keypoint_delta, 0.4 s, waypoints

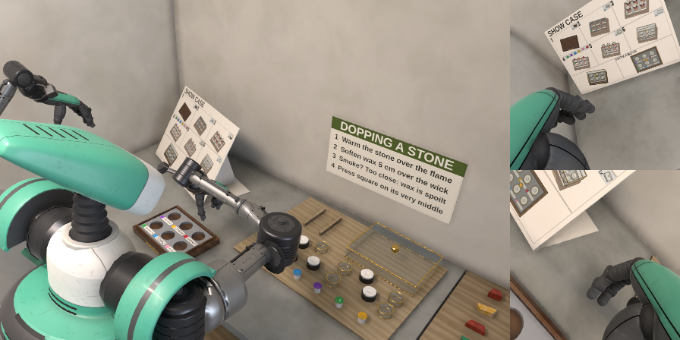R -125 835 1096, 1 100 -1, 51 0 86, 49, tips 15 15 125, 24 78 125, 7 79 125, -10 41 66, -22 39 59. L -511 607 1165, 0 100 0, -59 0 -81, 96, tips 15 12 123, 21 -106 124, 4 -106 125, -13 -107 122, -28 -104 102. Base. Camera 932, 1 53 85, 100 -1 0

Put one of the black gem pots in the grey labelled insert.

R666504516526499485467500513t500500500i500499500m500499500l500500500 L499500500
